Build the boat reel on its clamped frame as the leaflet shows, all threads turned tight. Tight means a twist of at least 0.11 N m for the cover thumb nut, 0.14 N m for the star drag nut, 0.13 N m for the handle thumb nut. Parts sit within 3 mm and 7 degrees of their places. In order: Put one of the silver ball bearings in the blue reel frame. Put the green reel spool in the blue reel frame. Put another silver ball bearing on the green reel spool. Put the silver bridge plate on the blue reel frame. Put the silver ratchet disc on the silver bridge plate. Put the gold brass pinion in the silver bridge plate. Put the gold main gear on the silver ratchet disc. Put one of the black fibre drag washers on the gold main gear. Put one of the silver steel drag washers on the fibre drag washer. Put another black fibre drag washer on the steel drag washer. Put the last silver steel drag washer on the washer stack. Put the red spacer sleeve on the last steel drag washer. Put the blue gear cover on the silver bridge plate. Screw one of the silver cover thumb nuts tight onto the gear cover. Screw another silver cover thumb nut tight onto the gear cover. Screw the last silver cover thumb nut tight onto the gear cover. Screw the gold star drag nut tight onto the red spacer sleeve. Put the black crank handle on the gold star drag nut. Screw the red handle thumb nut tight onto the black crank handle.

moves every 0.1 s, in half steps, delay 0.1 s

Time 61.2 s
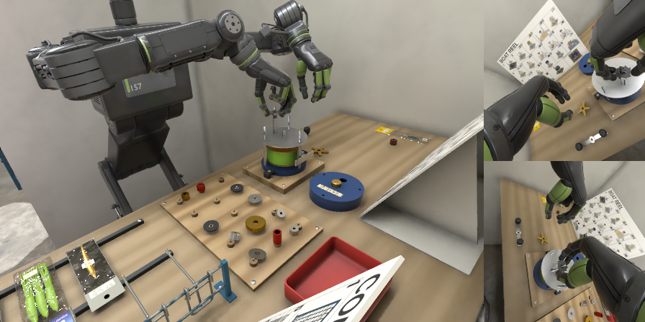C530 R516562417500600500600500502021t517530624i524566625m506566625r490543556l478542551e429521374 L544558439500600500441501581020t515471624i524436625m506436625r490460566l479461560e535534531

hold
Rt501516496
R497500502
R497514502
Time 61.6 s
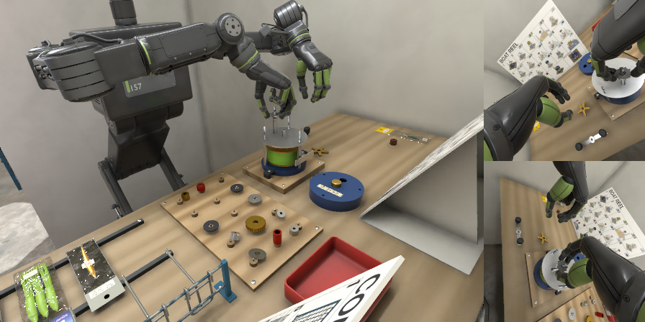C530 R516562417500600500600500502021t516530624i524566625m506566625r490543556l478542551e429522374 L544558439501600500441501581020t515471624i524436625m506436625r490460566l479461560e535534531

R497528500
R497536500
R497536500t500512496i499492498m500494498
R497526500t499505498
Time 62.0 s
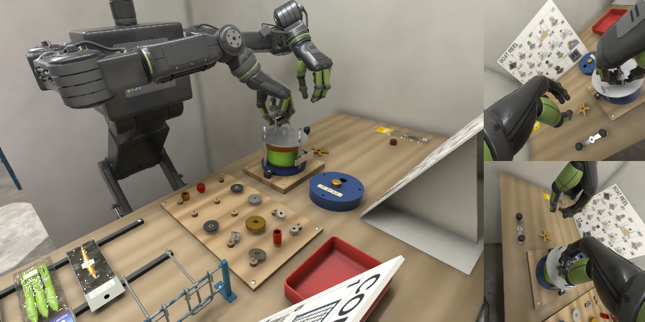C530 R516569417500600500600500503003t517541622i523558623m506560623r490543556l478542551e429525374 L544558439501600500441501581020t515471624i524436625m506436625r490460566l479461560e535534531

R499518498t498501500i500499501m500497500
R499512498t497500501m500499501
Rt497498501i500501501m500500501
hold
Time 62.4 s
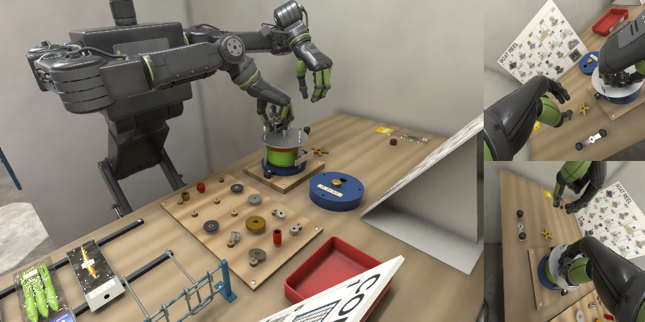C530 R516572417500600500600500502004t516539623i523557624m506559624r490543556l478542551e428527373 L544558439500600500441501581020t515471624i524436625m506436625r490460566l479461560e535534531

Rt499499500m500499500r500499502l501499502
Ri501501500l500499501
Ri501500500m500499500r500500501
Rt500499500i500501500m500501500r500501498l500501499
